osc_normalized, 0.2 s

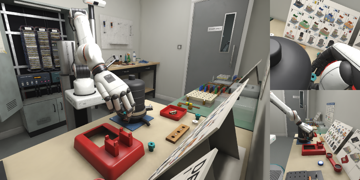R 657 -34 93, 0 27 -96, 100 -3 -1, 29, tips 22 41 176, 34 92 178, 9 92 178, -14 57 93, -30 55 84. Base. Camera 1123 -361 361, -74 61 -29, 63 77 1

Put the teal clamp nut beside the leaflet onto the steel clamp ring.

[0.054, 0.000, 0.118, -0.039, 0.009, 0.000, 0.45, 0.004, -0.035, 0.006, 0.001, 0.025, -0.003, 0.000, 0.024, 0.000, 0.000, 0.000, 0.000, 0.000, 0.000, 0.000, 0.000, 0.000, 0.000]
